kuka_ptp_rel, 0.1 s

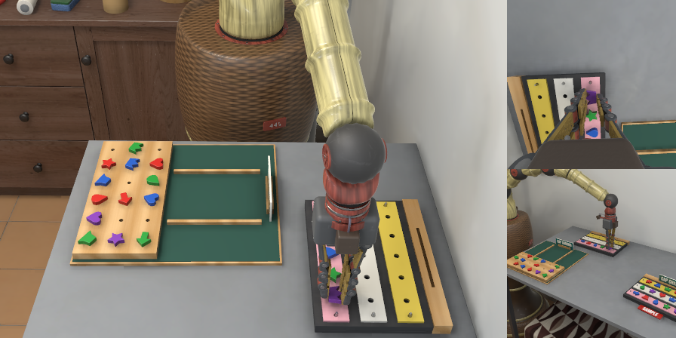R joints 10 51 17 50 0 62 10, 804 -141 58, -1 0 -100, -35 -94 0, 20. Torso joints 268. Base. Camera 1393 -511 871, -72 28 -64, 35 94 1

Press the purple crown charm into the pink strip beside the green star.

PTP_REL {A1 -0.01, A2 -0.01, A3 0.16, A4 0.13, A5 0.00, A6 -0.29, A7 0.01}
GRIP(14.0)
